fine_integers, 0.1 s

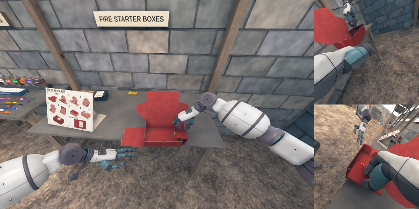R 672 -121 889, -2 2 -100, -9 100 2, 18, tips 22 41 152, 30 80 154, 6 80 154. L 442 283 774, -4 -15 -99, -58 81 -10, 51, tips 75 -112 84, 38 -178 119, 6 -189 125. Base. Camera 203 8 1454, 78 7 -62, 10 -100 0
67223,-12059,88890,1357,-31233,-332,1833,2212,4117,15164,2985,7960,15358,566,8021,15388,44157,28336,77425,9182,-29071,1988,5087,7494,-11217,8449,3790,-17752,11904,624,-18936,12535,0,0,0

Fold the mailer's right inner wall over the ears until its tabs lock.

65246,-13273,90495,-831,-30860,767,2614,2164,3468,15338,2997,8123,15446,575,8172,15466,44126,28330,77542,9180,-29076,1984,5064,7594,-11217,8449,3789,-17697,11952,619,-18936,12534,-10,1,4
